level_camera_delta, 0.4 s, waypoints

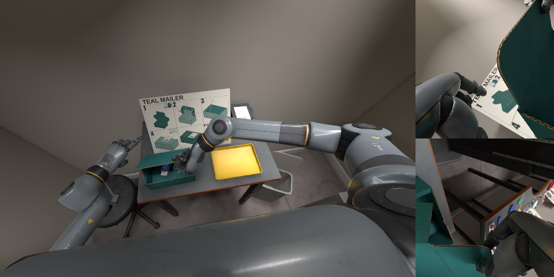R -117 525 240, -88 42 21, 0 45 -89, 0, tips 16 40 123, 24 51 125, 6 45 63, -14 43 57. L -305 553 304, 2 71 70, -48 62 -62, 71, tips 17 13 122, 29 -104 124, 6 -44 75, -13 -40 67. Base. Head -9 57. Camera 1615, 0 84 54, 100 0 0

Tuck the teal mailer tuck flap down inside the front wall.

R500500501500500500500t507525489i498475486m500500500r500499500 L536519551453506506499t500500500i500499500m500500500r500500500 B500500500 E501500
